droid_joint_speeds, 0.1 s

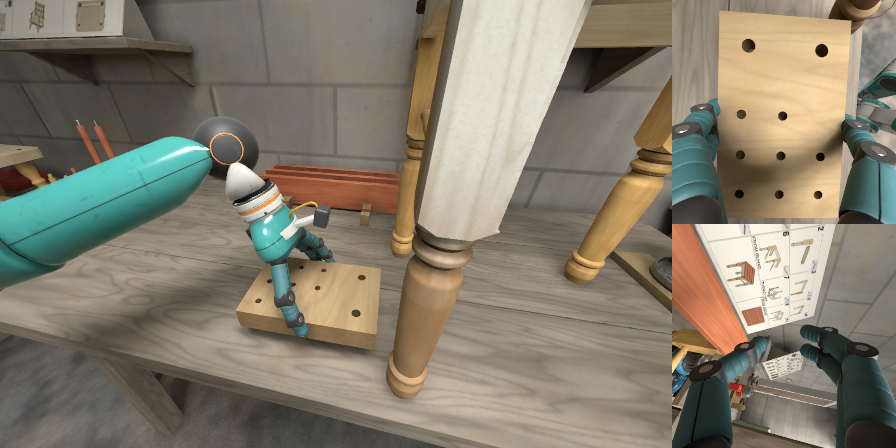R joints 105 13 -44 85 8 -95 54, 597 116 1307, 98 7 -19, 18 13 97, 35, tips 0 -27 146, 12 25 147, -12 25 147. L joints 1 34 3 121 51 -88 52, 335 285 747, 23 -34 -91, -83 -56 1, 119, tips 0 66 146, 12 -70 147, -12 -71 147. Torso joints 470. Base. Head 46 32. Camera 170 64 1042, 59 61 -53, 72 -70 0

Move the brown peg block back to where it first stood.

[0.00, 0.00, 0.00, 0.00, 0.00, 0.00, 0.00, 0.72, 0.000, 0.000, 0.000, 0.000, 0.000, 0.000, 0.000, 0.000, 0.000, 0.04, -0.03, -0.06, 0.02, -0.05, -0.02, 0.06, 0.17, 0.000, 0.000, 0.000, 0.000, 0.000, 0.000, 0.000, 0.000, 0.000, 0.000, 0.000, 0.000, 0.00, 0.00, 0.00]
